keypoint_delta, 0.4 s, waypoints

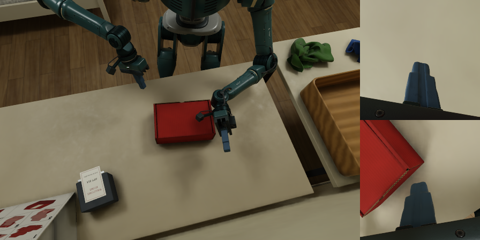R -142 738 456, 26 91 -33, -83 39 40, 0. L 169 693 184, 2 -17 -99, 34 93 -15, 0. Base. Camera 896, 1 92 38, 100 -1 0

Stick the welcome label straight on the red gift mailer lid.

R500500500 L459507497558571513569559501 B500500500
